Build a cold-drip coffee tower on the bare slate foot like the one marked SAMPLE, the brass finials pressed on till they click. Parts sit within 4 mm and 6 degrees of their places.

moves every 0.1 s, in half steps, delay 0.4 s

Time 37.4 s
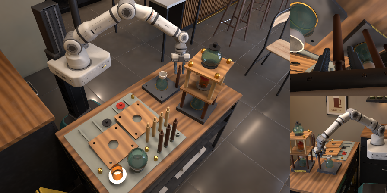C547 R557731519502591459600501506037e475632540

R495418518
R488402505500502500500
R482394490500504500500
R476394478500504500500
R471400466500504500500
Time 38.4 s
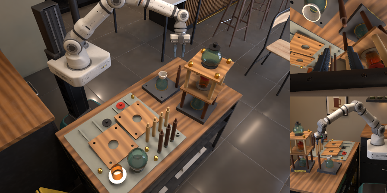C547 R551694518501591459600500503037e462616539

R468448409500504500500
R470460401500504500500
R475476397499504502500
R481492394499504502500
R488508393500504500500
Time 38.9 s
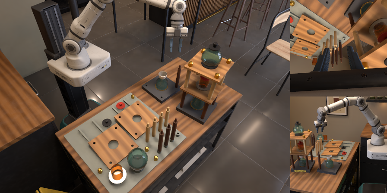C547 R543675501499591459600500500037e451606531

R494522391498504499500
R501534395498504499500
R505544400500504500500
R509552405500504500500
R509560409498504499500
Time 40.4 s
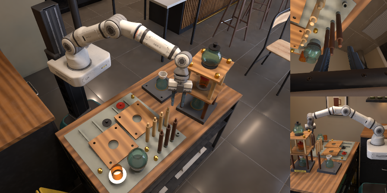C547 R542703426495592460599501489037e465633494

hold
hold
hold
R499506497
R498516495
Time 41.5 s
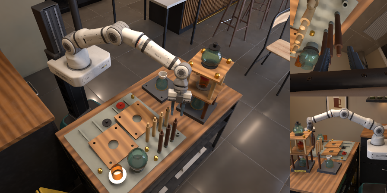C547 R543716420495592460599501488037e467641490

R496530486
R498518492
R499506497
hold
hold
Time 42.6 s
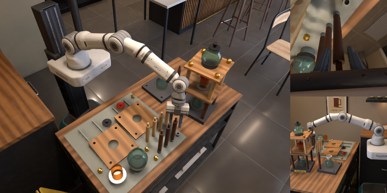C547 R542731414495591460599500488037e469650485

hold
R500498500
R500488500
R500476500
R500462500
R499450502
R500430504
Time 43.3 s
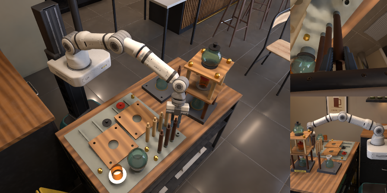C547 R542731414495591460599500488021e469650485

R499414511
R497400521
R497396535
R497400551
R497410564
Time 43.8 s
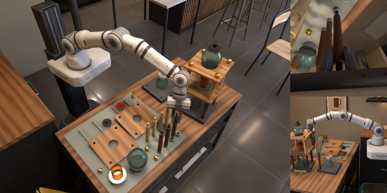C547 R542719414495591460599500488021e467646487

R496420578
R496430587
R495442596
R494454602
R494464606
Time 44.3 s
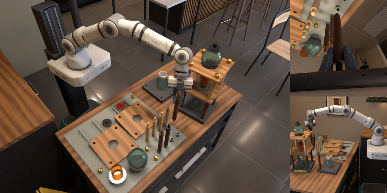C547 R541693425495591459599500488021e463631494

R495474609
R494482611
R494490611
R493496613
R493502613
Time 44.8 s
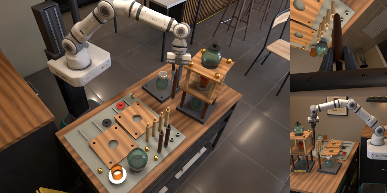C547 R539678451495591459599500488021e456615509

R496506612
R496512612
R494518611
R493522608
R493526608
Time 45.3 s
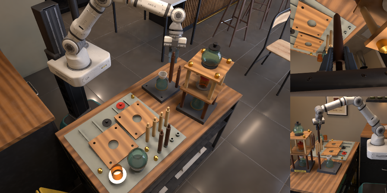C547 R537676481495591459599500488021e450606524

R495530609
R494534606
R493540604
R495548600
R494554597
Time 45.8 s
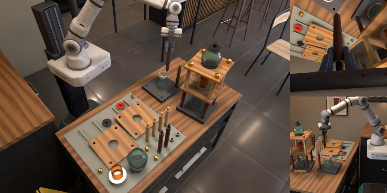C547 R535680508495591459599500488021e448604536

R495562588
R494566577
R495566554
R495560534
R497544514
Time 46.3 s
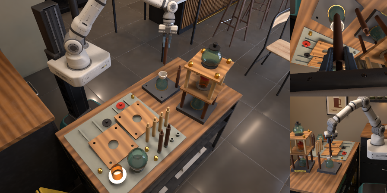C547 R533693539495591459599500488021e450606547

R499526502
R498512499
R500504500
hold
hold
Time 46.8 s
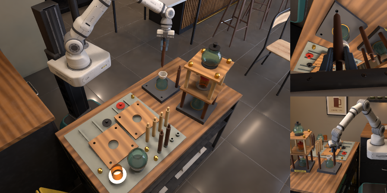C547 R532709552495591459599500488021e455612554

R499508493
R498522487
R497540480
R497550476
R497548480
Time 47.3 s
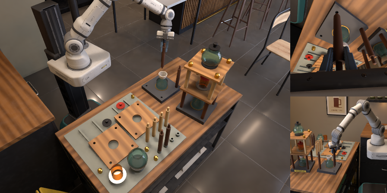C547 R532711552495591459599500488021e456612554

R499540490
R499528497
R498520499
R500518500
R500520500
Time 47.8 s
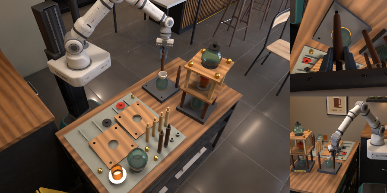C547 R531721547495591459599500488021e459615553

R500522500
R500518500
R500510500
hold
hold
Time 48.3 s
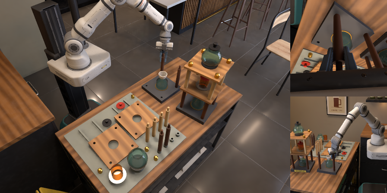C547 R531728547495591459599500488021e462618553

R500500500500500500516
hold
hold
hold
R499498502
R499488506
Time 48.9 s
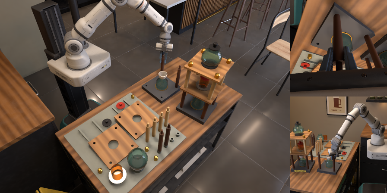C547 R531731547495591459599501488024e463619553

R501474510
R503450515
R502430517
R495410502
R487402477502500501500
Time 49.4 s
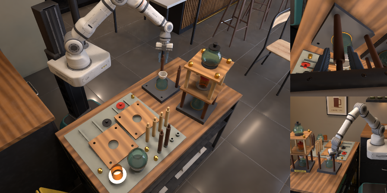C547 R531729548495591459599500488037e463618554

R480412445
R475430420503500499500
R474450406503500499500
R474464399
R476476395502500501500
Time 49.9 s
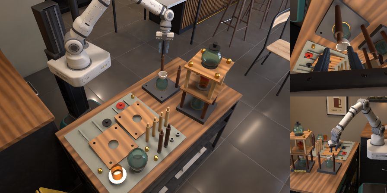C547 R530707546495592460599501488037e454610552

R477484392
R481492389503500499500
R486498389503500499500
R489500391
R490502390502500501500
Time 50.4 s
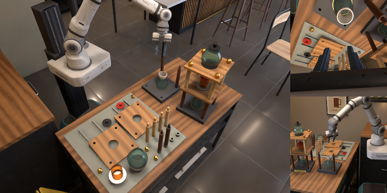C547 R524697523495592462599501489037e443601539

R495506390503500499500
R500510388
R502512389503500499500
R505514391
R508516390503500499500
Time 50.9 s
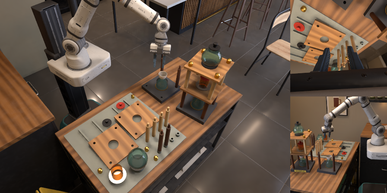C547 R520696490495594465599501488037e441600527

R512516390
R514518391
R516520392501500498500
R520520392503500499500
R522520393
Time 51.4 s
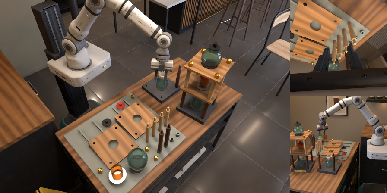C547 R522700463496595468599501488037e446605513

R525522397
R524522402501500498500
R521520416
R516516434
R512510457
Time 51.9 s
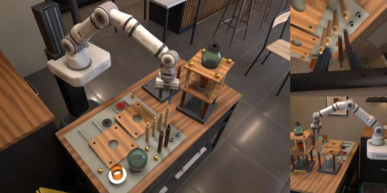C547 R528706430496595470599501488037e454619497

R507506474
R502502488500500500500
hold
hold
hold
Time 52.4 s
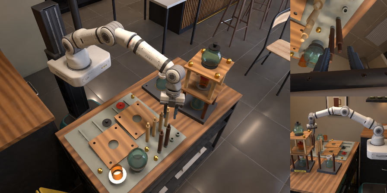C547 R533710412496596471599500488037e461637484

hold
R501508498
R500518496
R499532490
R498544487
R497554485
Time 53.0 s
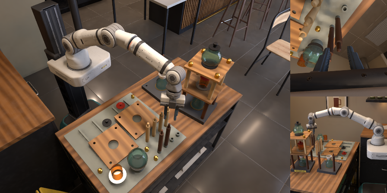C547 R533711411496596471599500488037e461639483

R498556483
R497550485
R496544486
R499532490
R498518495
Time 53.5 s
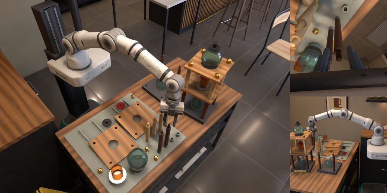C547 R533720409496596471599501488037e463644480

R499506497
hold
R500500500
hold
R499500502500500500463
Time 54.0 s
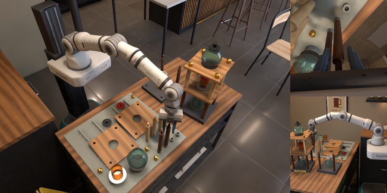C547 R532731405496596471599501488037e464650478

hold
hold
R500498500
hold
hold
R500498500
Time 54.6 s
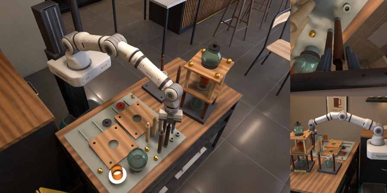C547 R532731405496596471599501488025e464650478

R500488500
R500476500
R500462500
R499452502
R499432506
R499414513
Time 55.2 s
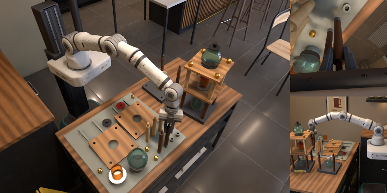C547 R532730405496596471599501488021e464650478

R500400525
R500398537
R499400552
R498408563
R497418576
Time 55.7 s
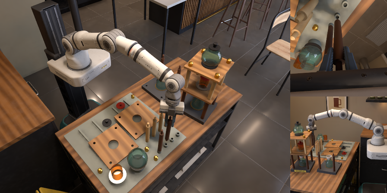C547 R533717406496596471599500488021e462644480

R499428584
R500442596
R499456602
R498476608
R498494611
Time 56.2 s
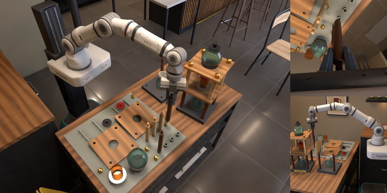C547 R532689421496596471599500488021e457627490

R499512609
R498526606
R499540602
R501550598
R501560594
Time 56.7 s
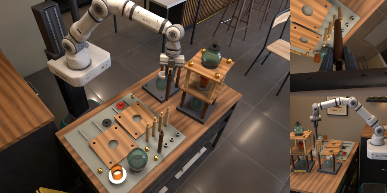C547 R532680449496596471599500488021e450611507

R499566589
R498570583
R499570577
R499562564
R500550550
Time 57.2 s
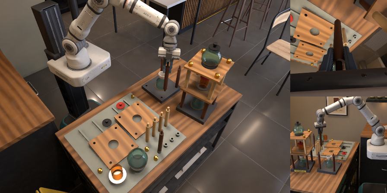C547 R531690474496596471599501488021e448606519

R500534534
R498520520
R500508509
R499502502
hold
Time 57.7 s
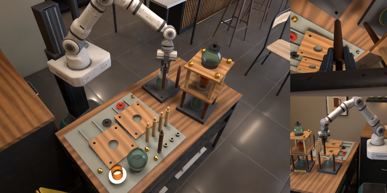C547 R530709495496596471599501488021e452607526

hold
R497510496
R498522492
R499540486
R498552483
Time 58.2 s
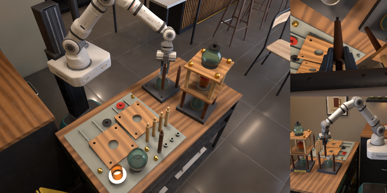C547 R530711498496596471599501488021e453608527

R498550487
R498538495
R498526499
R500518500
R500518500
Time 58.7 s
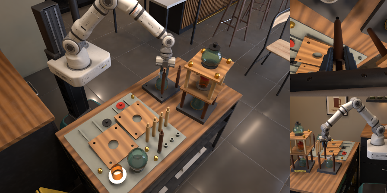C547 R530720495496596471599501488021e456611525

R499520502
R500522500
R500518500
R500510500
hold
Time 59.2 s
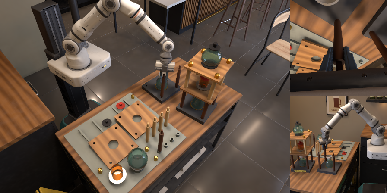C547 R529728495496596471599501488021e459614524

hold
R500500500500500500516
hold
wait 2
R500500500
hold
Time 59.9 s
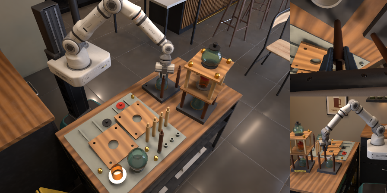C547 R529731495496596471599501488021e461615524

R501494503
R502484505
R500464509
R500440512
R501422498
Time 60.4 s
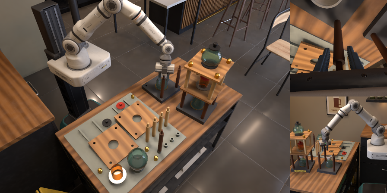C547 R529731495496596471599501488037e461615524

R499410472497500501500
R495414443
R492428423497500501500
R491444408496500500500
R491458399
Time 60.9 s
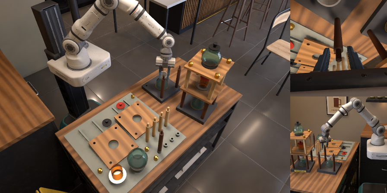C547 R530719496496596471599500488037e456611525

R492468395496500500500
R494480391495500502500
R492490390495500502500
R492498390495500502500
R491504392
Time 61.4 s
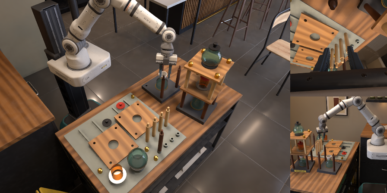C547 R529701475496595468599500488037e449607518

R491512392496500500500
R491520392494500499500
R492526395
R492530398496500500500
R493532400495500502500
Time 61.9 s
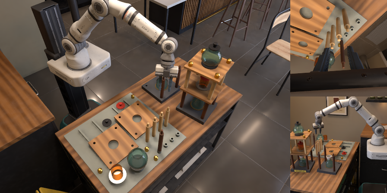C547 R527698448495594465599501488037e451612505

R493532414
R493528430
R494522449
R498514467498500499500
R498508483
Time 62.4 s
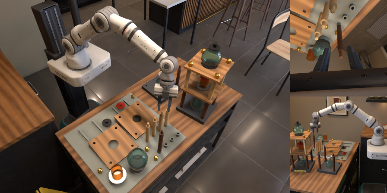C547 R525705420495592462599500488037e455624490

hold
hold
R500498500
hold
R499504497
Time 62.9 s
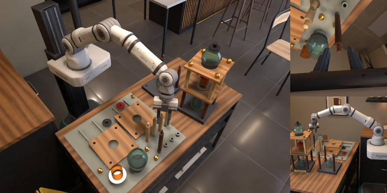C547 R524711404495592461599501488037e457633483

R499510497
R499522490
R498538483497498501500
R498550478
R496552477500500500500
R495550477
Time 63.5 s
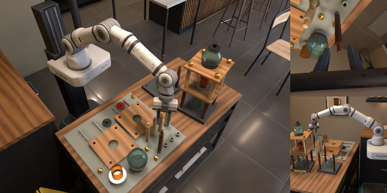C547 R524712404495592460599500488037e457633483

R495546479
R499536486
R499524490
R498510495
hold
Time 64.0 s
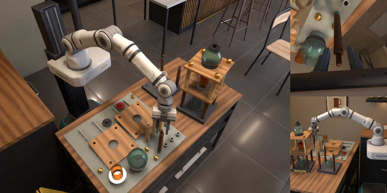C547 R524723399495591460599501489037e459641478

R500500500
hold
hold
R500498500500500500463
hold
hold
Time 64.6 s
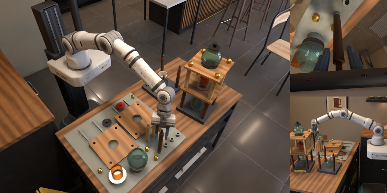C547 R523731396495591460599500489037e459645476

R499500502
hold
hold
R500494500
R500484500
R500472500
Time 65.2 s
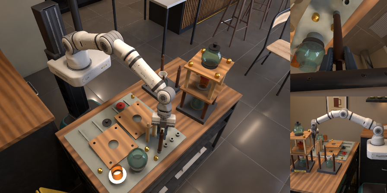C547 R523731396495591460599500489021e459645476

R500462500
R499444502
R497424505
R498408512
R497400521
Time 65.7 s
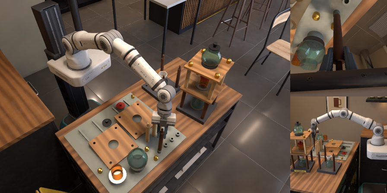C547 R523728396495591460599501489021e459644476

R497400535
R495402547
R492408560
R491418570
R490430581
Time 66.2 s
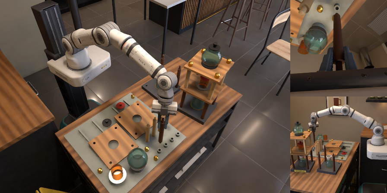C547 R523707398495591460599500489021e456634480

R488440589
R488452596
R487462602
R486474604
R485482606
